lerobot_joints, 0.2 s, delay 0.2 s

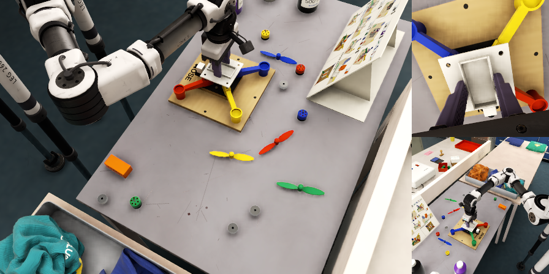R joints 42 98 -90 121 97 -85 79, 633 136 91, 0 1 -100, 0 -100 -1, 36. Torso joints 538. Base. Camera 965 -440 896, -29 40 -87, 87 48 -7
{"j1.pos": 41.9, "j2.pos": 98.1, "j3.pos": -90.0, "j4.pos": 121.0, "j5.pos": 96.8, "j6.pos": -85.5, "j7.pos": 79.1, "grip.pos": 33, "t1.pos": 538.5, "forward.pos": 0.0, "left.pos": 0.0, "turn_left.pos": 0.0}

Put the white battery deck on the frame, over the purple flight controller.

{"j1.pos": 41.7, "j2.pos": 96.8, "j3.pos": -91.9, "j4.pos": 121.0, "j5.pos": 94.8, "j6.pos": -84.6, "j7.pos": 79.0, "grip.pos": 24, "t1.pos": 538.5, "forward.pos": 0.2, "left.pos": 0.0, "turn_left.pos": 0.0}
